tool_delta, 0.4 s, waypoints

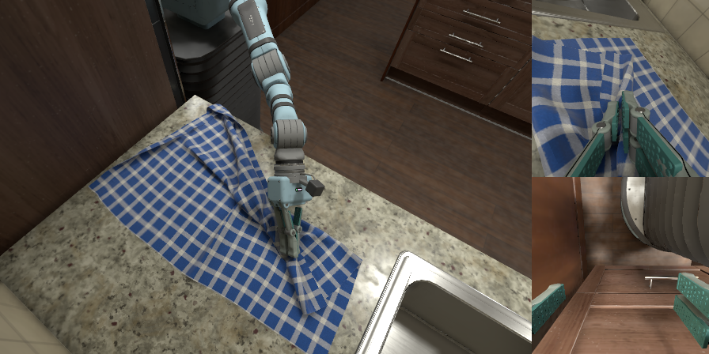R -544 877 1011, 0 100 0, 82 0 -57, 120. L 74 591 202, 5 56 -82, -82 -45 -36, 3. Camera 1527, 3 85 53, 100 -3 0

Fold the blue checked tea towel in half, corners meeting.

R499501500500500500500 L521488467504501503497
